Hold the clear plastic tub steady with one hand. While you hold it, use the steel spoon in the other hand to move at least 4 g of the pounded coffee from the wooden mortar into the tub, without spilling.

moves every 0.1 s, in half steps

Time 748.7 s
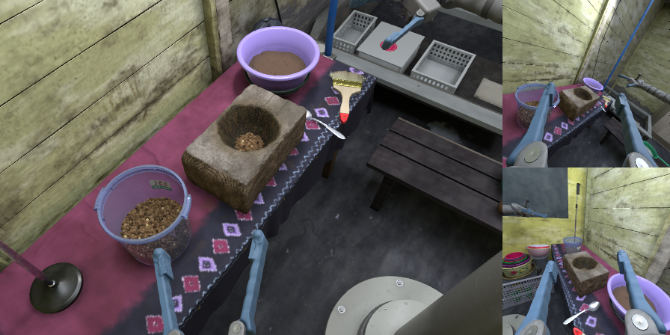C554 R565632448411507455455476586124e677619413 L482618303494507600597476507124e558618195

R500500500500500500460 L500500500500500500460
R502504499497502500460 L493504504497498500460
R502508496493504501460 L481510509494496500460
R502518493484508500500 L459520517487492501500
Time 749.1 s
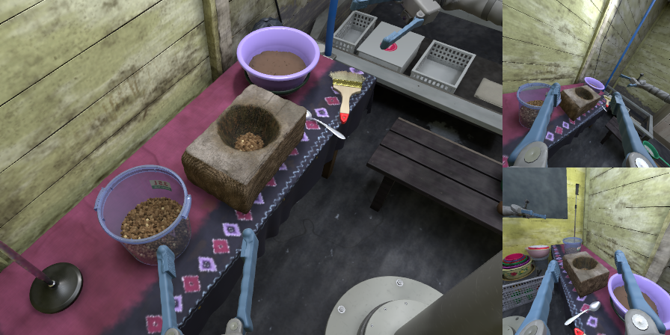C554 R565632447410506456456478587103e677620413 L481619304493508599597476509092e557617195

R502528487477512501460 L434532528480488502460
R504538483469516501460 L413544537472482501467
R505546482462518502469 L395552544467478502500
R506550479459520502500 L385556548463476503500
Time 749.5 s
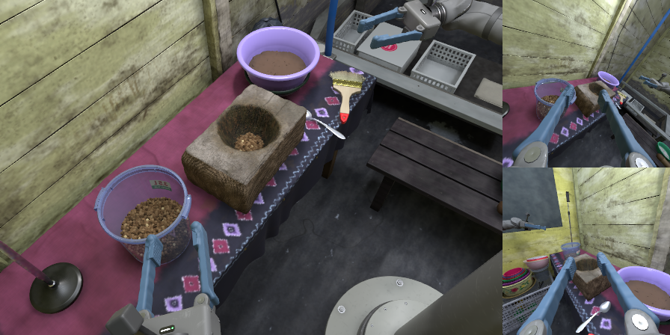C554 R566639445407498464464494593044e677625405 L467626310484523596596479521052e546615198

R506550479457522503500 L381558549460476503500e400472540
R507552478457522503500 L381558549460474503500
R507552478457522503500 L379558547460474503500
R507554478456522501500 L379558547460474503500
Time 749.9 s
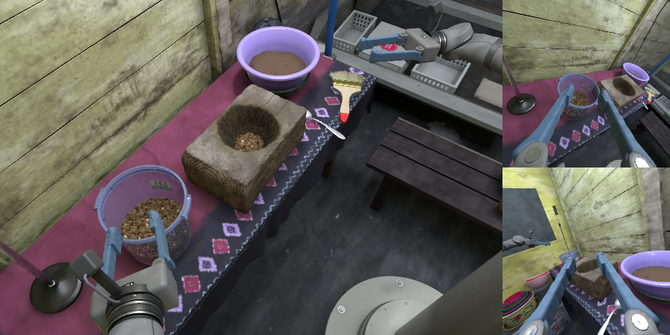C554 R566647441403489477476517595044e677632392 L447636319472543586592487537052e530611206

R506552479456522501500 L379558547460474503500
R507552481456522501500 L388562548464476502500
R507552481457522500500 L397566550469478501500
R508554479457522500500 L416570550477484501500
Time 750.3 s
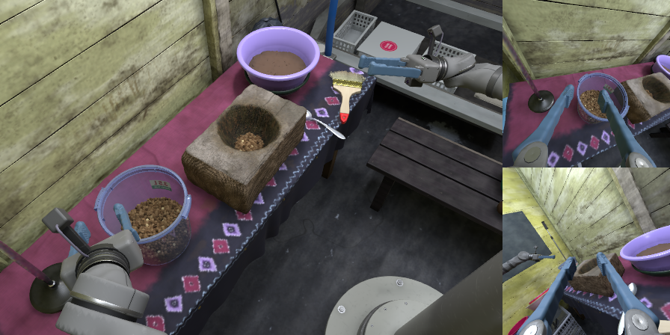C554 R568656438402484493487541590044e677636379 L429647328462558572587496549052e517609222

R507554478459522502500 L437572550483488502500
R508554479457522503500 L459564541
R508554479457522503500 L475550532
R508554479456522501500 L487534519
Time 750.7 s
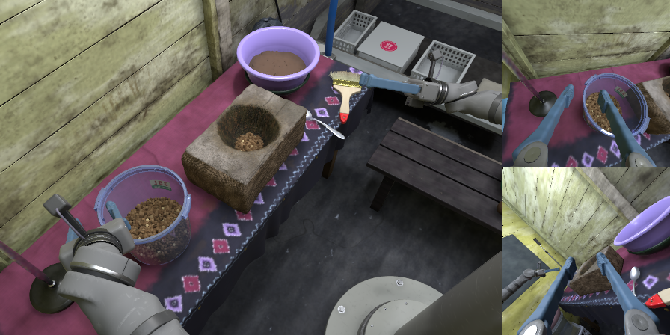C554 R569664435402483508496559580044e675639367 L422656334459561567585500552052e513611236

R508554479456522501500
R508554479456522501500
R507554478459522502500
R507554478459522502500
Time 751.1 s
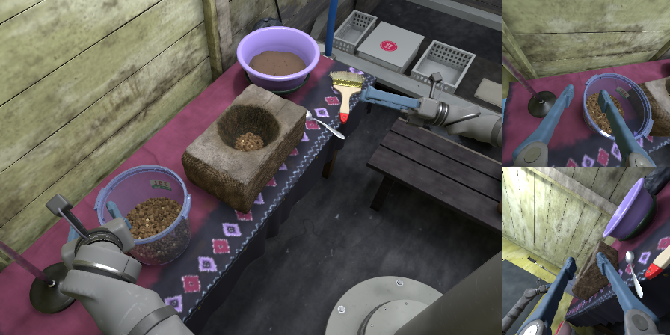C554 R570674431404486526505579561044e672640355 L421658335458561567585500553052e513612238

R507556478457522500500e475500429
R508556479456522501500e475498432
R508556479456522501500
R508556479456522501500
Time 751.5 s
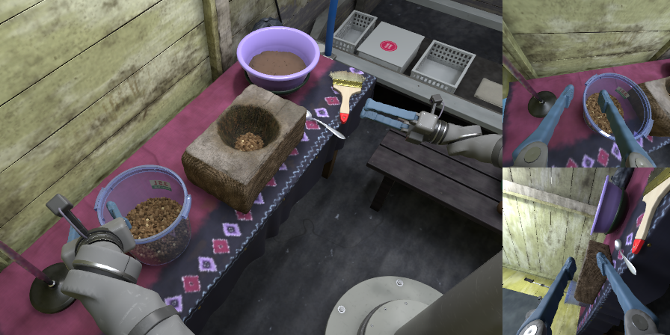C554 R571682427408492539510591541044e668640344 L421658335458561567585500553052e513612238

R508556479456522501500
R509556476456522501500
R509556476459522502500
R507554478459522502500
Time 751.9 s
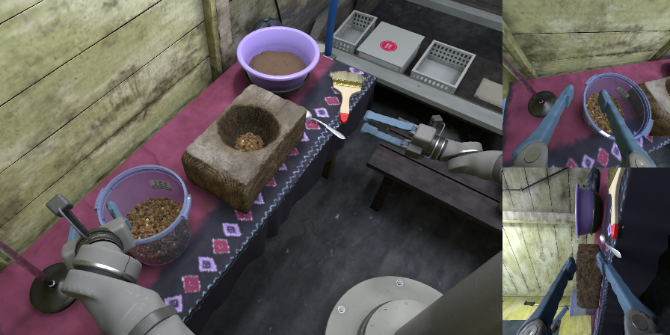C554 R573691424414502551512598516044e665639335 L421658335458561567585500553052e513612238

R507550481462520502500e494492468
R507542483469516501500e505492482
R507532486476512500500e511494491
R503520492484508500500e509496495
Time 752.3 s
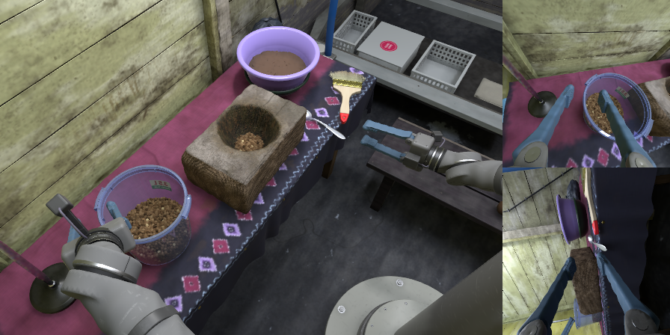C554 R574699420420513558511599494044e664638331 L421658335458561567585500553052e513612238

R502510496492504499500e503498497
hold
hold
hold
R493512504503500503500 L498508504
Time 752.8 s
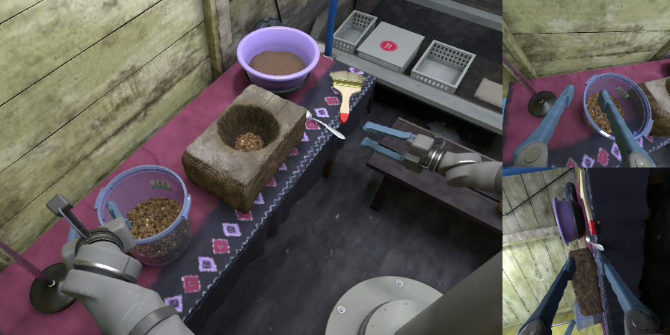C554 R574700420420514559511599492044e665638331 L421658335458561567585500553052e513612238

R485526510505500506500 L494518508
R470550521509500513500 L490534516
R461566529512500516500 L487548522
R454564532510500515500 L486556523
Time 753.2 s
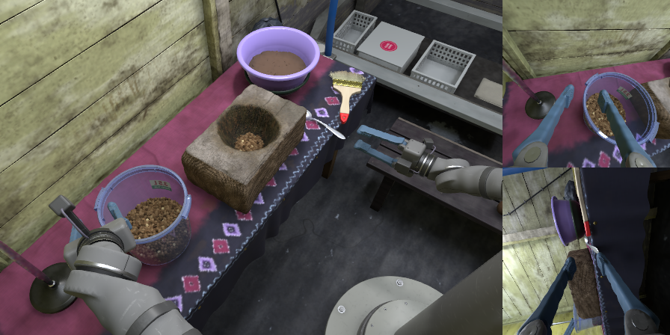C554 R570707423420506559505600496044e655641338 L420663337459562567585500553052e512613242

R451548535509500511500 L486556520
R452530534 L489548515
R455516534501500502500 L495542510
R464508526 L497530505
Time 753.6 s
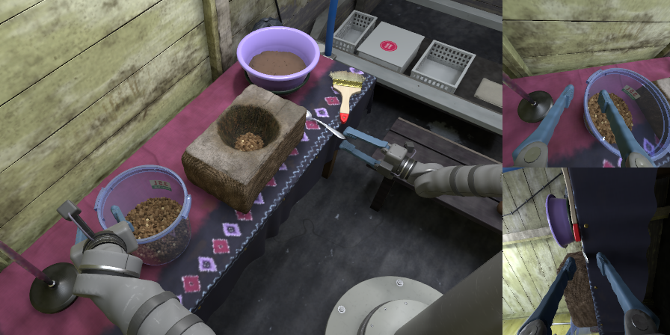C554 R562713429419499559500600501044e643645352 L418671340459561567585500552052e512614249

R473504521 L497520503
L497510503
L498506501
R497500500
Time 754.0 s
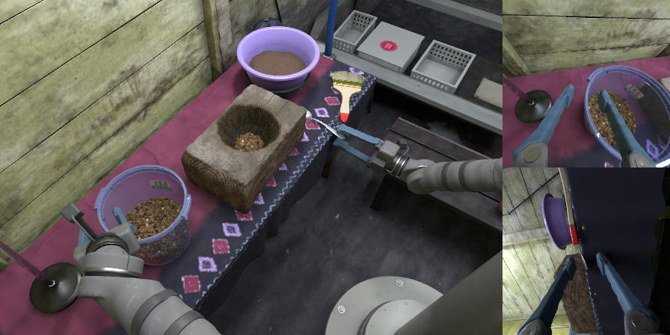C554 R559714431419500559500600500044e640645355 L418674341459561567585500553052e513614251

hold
hold
R500500500
R500500500500500500460 L500500500500500500460
R500500500500500500460 L500500500500500500460
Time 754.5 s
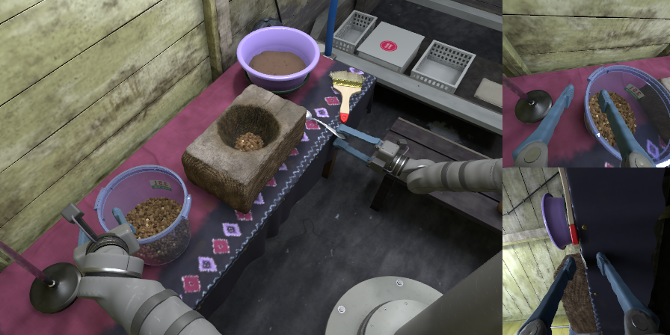C554 R559714431419500559500600500044e640645355 L418674341458561567585500553052e513614251

R500500500500500500460 L500500500500500500460
L500500500500500500460
R500500500500500500461 L500500500500500500483
hold
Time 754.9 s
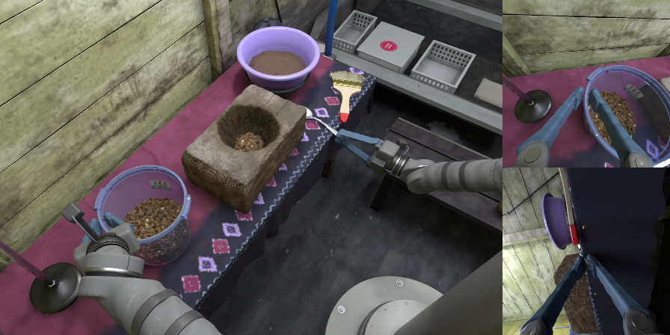C554 R559714431419500559500600500003e640645355 L418674341459561567585500553012e513614251

hold
hold
hold
hold
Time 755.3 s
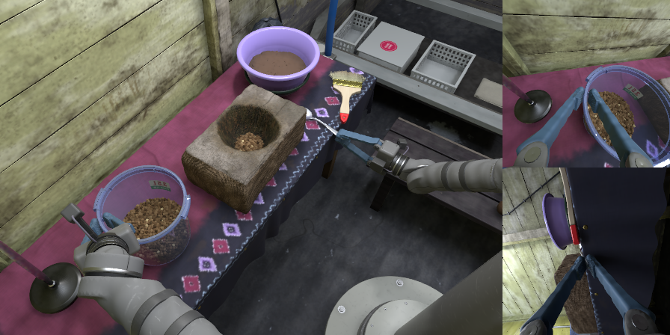C554 R559713431419500559500600500001e640645355 L418674341459561567585499553008e513614251

hold
hold
hold
hold
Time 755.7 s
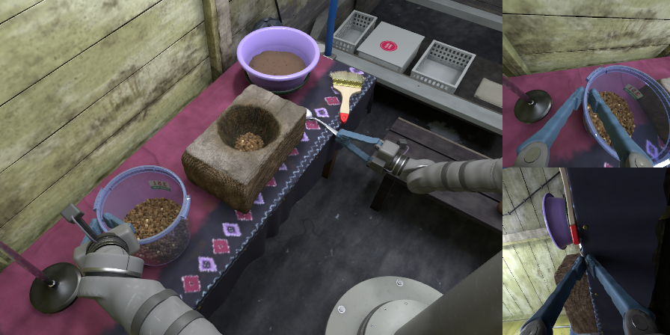C554 R559713431419500559500600500001e640645355 L418674341459561567585499553008e513614251

R500498500
R500490500
R500476500500500500500
R500456500
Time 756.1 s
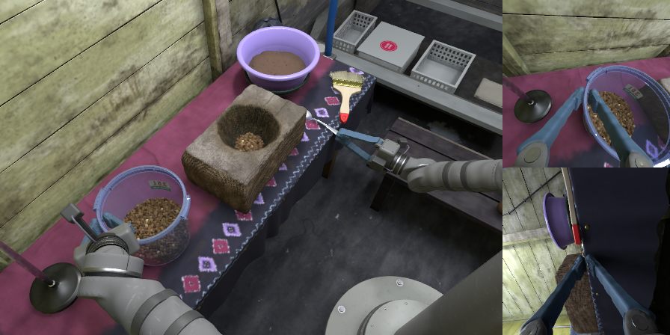C554 R559712431419500559500600500001e642645353 L418674341459561567585499553009e513614251

R502436499
R503416500500498500500
R503400503497498497500
R502386506493496492500
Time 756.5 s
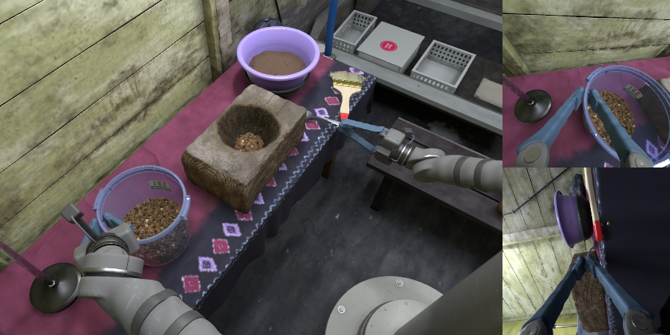C554 R559702431419501559501600500000e650643344 L418674341459561567585499553009e513614251

R501376510491494487500
R501368513490494485500
R496364511490492482500
R492366507487492482500
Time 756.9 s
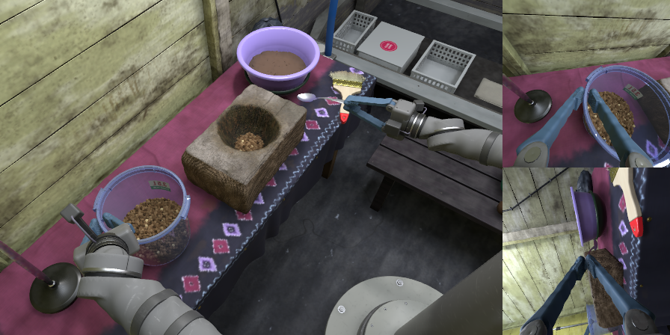C554 R559682433418511556509599494000e669640344 L418674341459561567585499553009e513614251

R483376496487490479500
R471394483485488476500
R454416466485484473500
R438438451484480469500e496452692
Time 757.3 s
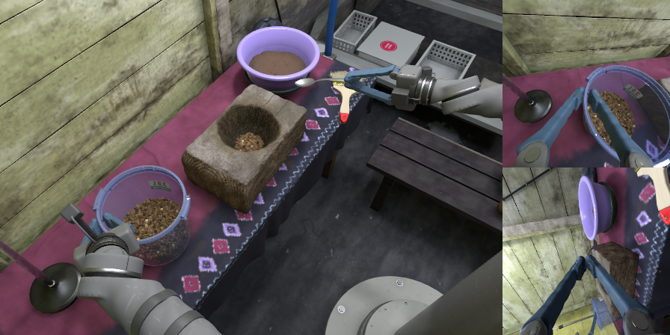C554 R556661433417525550521597487001e688631376 L418674341459561567585499553009e513614251

R425454438482478465500
R417462432483476462500
R410466427483474462500
R404468427484474461500
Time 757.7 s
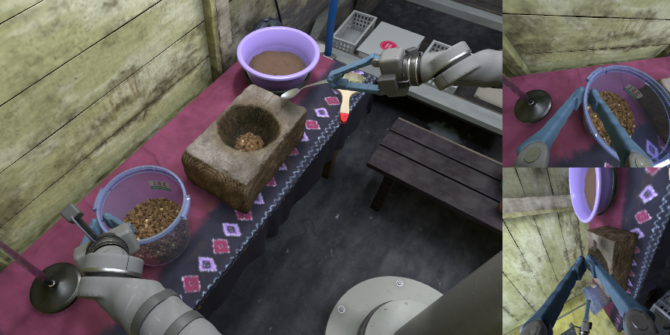C554 R541652421419547535543588481001e677628401 L418674341459561567585499553009e513614251

R404470427485474462500
R407472430488476462500
R420476439491480468500e356510520
R438480453493484477500
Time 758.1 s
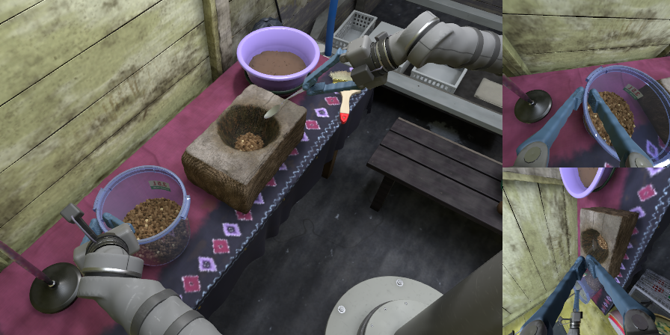C554 R526648410427565521563576482001e652629410 L418674341459561567585499553009e513614251

R460488469495490486500
hold
hold
hold
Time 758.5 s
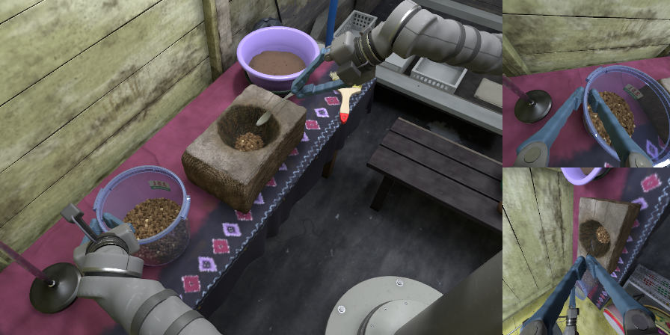C554 R521646406431570517568571483001e643629410 L418674341459561567585499553009e513614251

hold
Re498510483
Re496528456
R499500498e492542427
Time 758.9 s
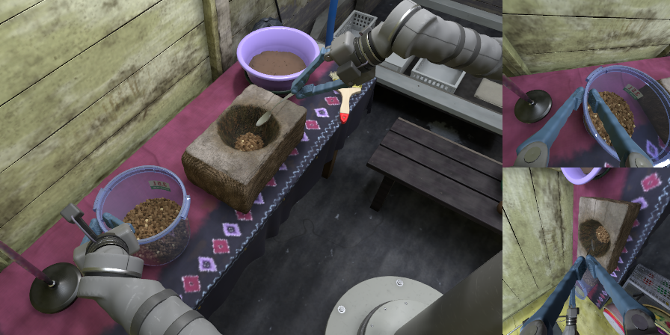C554 R521646406431570516568571483001e643631408 L418674341459561567585499553009e513614251

Re488548410
Re482546401
Re478542397
R501500502e475538392
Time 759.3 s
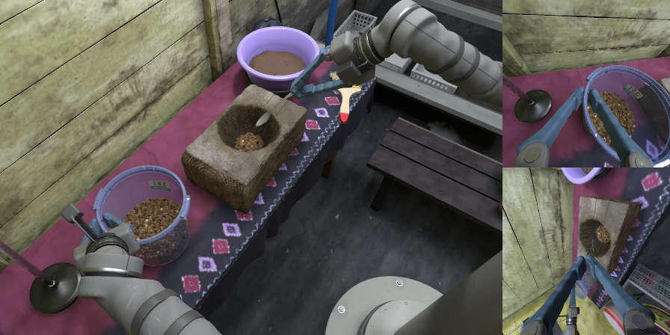C554 R520646406430570516568571483000e640638393 L418674341459561567585499553009e513614251

Re470532390
R500504500502502499500e470524399
R496510495502506499500e475516423
R492524491502512499500e485510444
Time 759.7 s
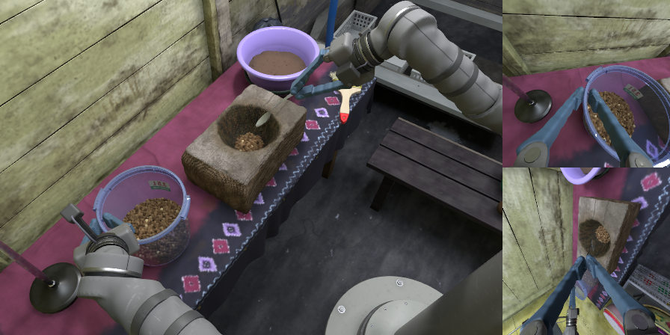C554 R520647406431570517568571483000e635643377 L418674341459561567585499553009e513614251

R487542488500516497500e493506456
R485562486499518496500
R488580489498514494500
R493588495496508493500
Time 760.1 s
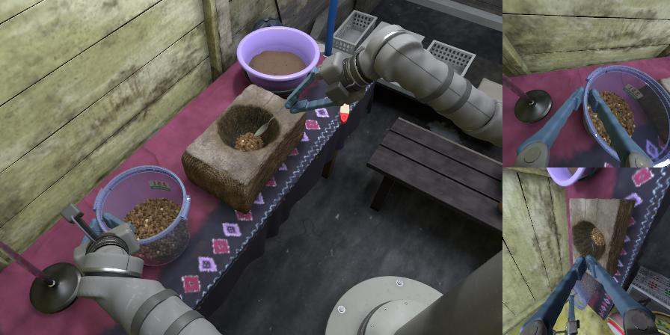C554 R518656404434572522568569476000e634644370 L418674341459561567585499553009e513614251

R496582498
R497570500499500496500
R497554500
R498542501501500504500
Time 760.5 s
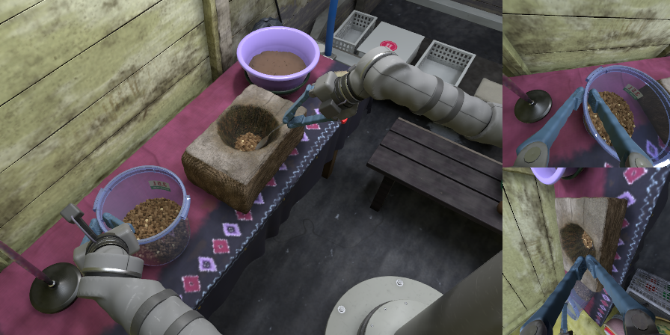C554 R517669404437574522570567475000e636644371 L418674341459561567585499553009e513614251

R498534501503500513500
R498530501507500520500
R498526501508500525500
R493522501510500526500
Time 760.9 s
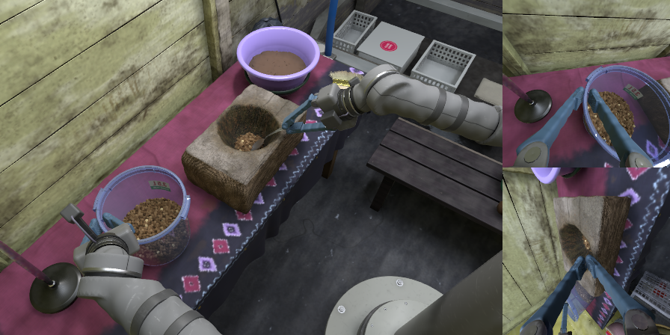C554 R517674404429566525562575477000e643644372 L418674341459561567585499553009e513614251

R489520502508500525500e536500492
R486516505508500525500e525500489
R486512505507500523500
R486508505507500523500
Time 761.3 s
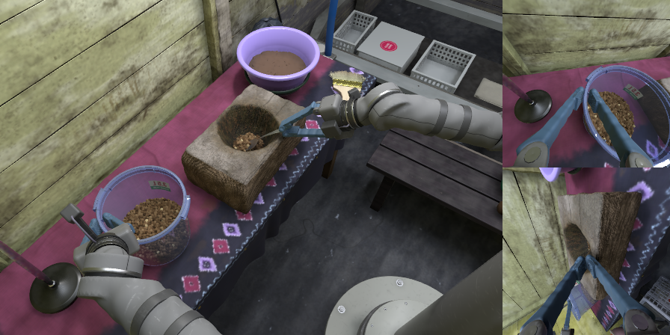C554 R514677405421555528551584481000e647644370 L418674341459561567585499553009e513614251

R487504503508500522500
R490502504508500522500
R491498502508500525500
R494498502508500527500
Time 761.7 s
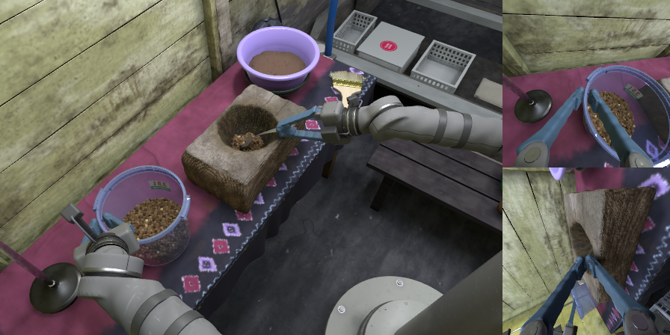C554 R513677406416545530542590485000e649644369 L418674341459561567585499553009e513614251

R496498501508500527500
R497498503510500526500
R497498503510500526500
R497498500510500526500
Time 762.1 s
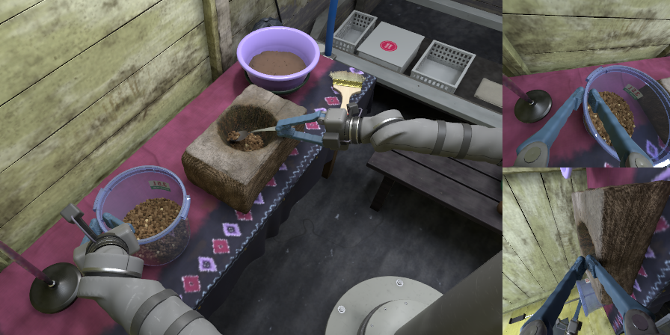C554 R512677406409528532526596490000e650644364 L418674341459561567585499553009e513614251

R499496498510500526500
R499494498508500525500
R498492501508500525500
R500492500507500523500
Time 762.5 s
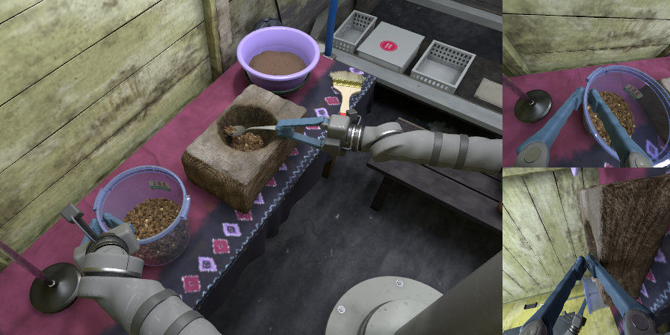C554 R512676406406513533512599495000e649645358 L418674341459561567585499553009e513614251

R503490500507502520500
R506484498507502520500
R514474495507500523500
R523464493508500525500
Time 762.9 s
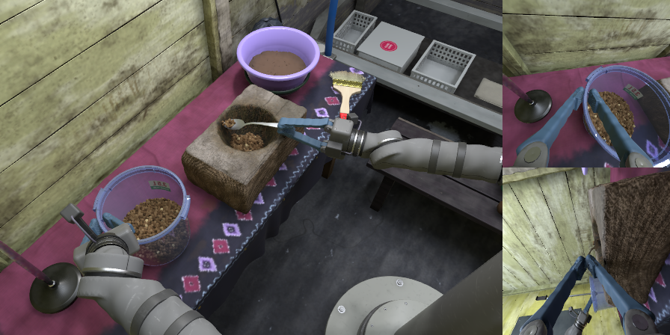C554 R513673406406500533500600499000e647645353 L418674341459561567585499553009e513614251

R530456489508500527500
R530452482509500529500
R517452474510496526500
R501460462507494520500
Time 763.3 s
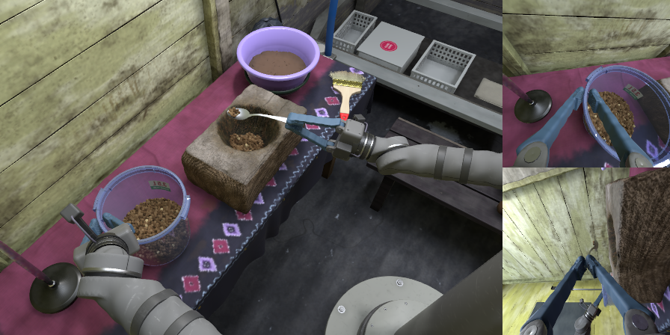C554 R517666403406486533487599504000e648644349 L418674341459561567585499553009e513614251

R481468448505490514500
R464476438502486509500
R452480430501484507500
R447484427501482504500
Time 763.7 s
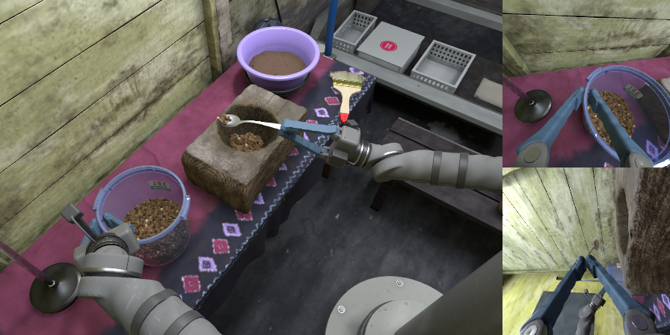C554 R511661392406479525479598504001e646644348 L418674341459561567585499553009e513614251

R443484425500482503500
R441486424501480502500
R440488425501480502500
R438488426501480502500
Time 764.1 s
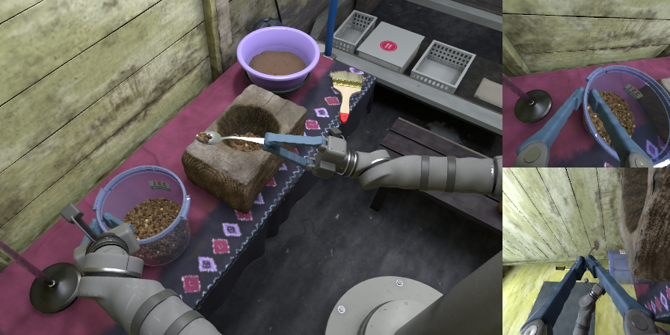C554 R501659380404477515477597503001e640644350 L418674341459561567585499553009e513614251

R435490426501480502500
R432492429500480500500e447498525
R429496432500480500500e440496529
R428500436500480500500e434492531
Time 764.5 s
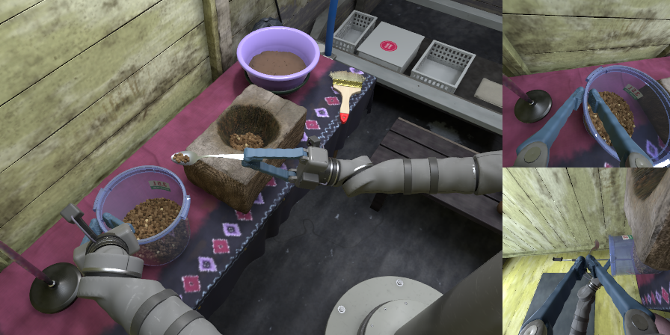C554 R490657368403476504476597500001e632644353 L418674341459561567585499553009e513614251

R426502437500480500500
R427502441500480500500
R434502449502482499500
R445502458502484499500
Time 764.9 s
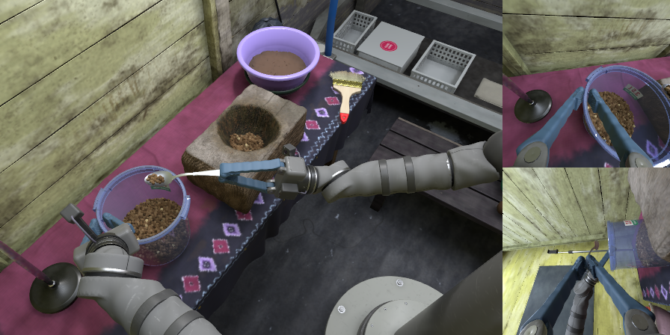C554 R478658359403476493476597498000e619642357 L418674341459561567585499553009e513614251

R460500469500488497500
R474500480499492498500
R488502489
R496502495
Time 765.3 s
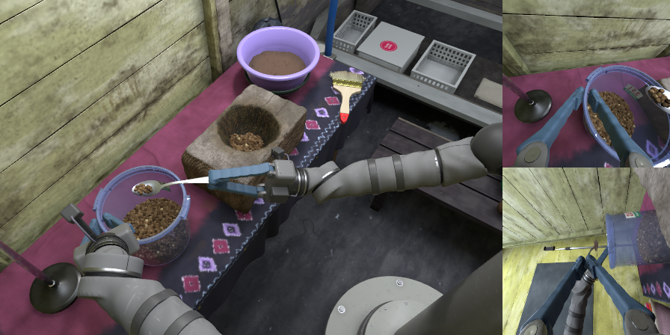C554 R474658355403477489477597496000e613640358 L418674341459561567585499553009e513614251

hold
hold
hold
R500496500503500497500
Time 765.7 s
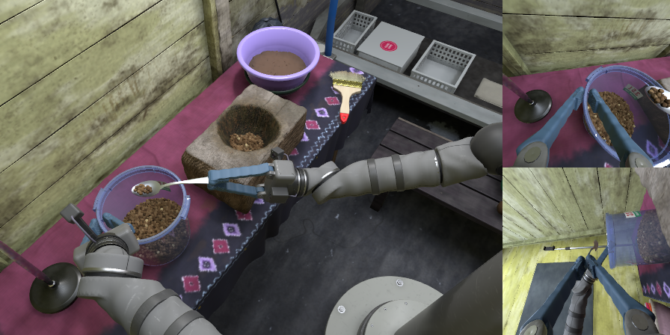C554 R474658355403477489477597496000e613640358 L418674341459561567585499553009e513614251

R500494500506500492500
R499486498512500484500
R499480498517498477500
R497474497520498472500
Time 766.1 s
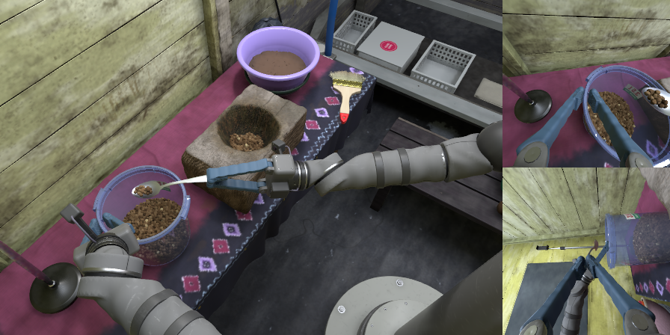C554 R473656355402487487486599503000e617641361 L418674341459561567585499553009e513614251

R497472497524496466500
R493468495524496463500
R492470497525494462500e476466646
R490472495525494462500e452446651
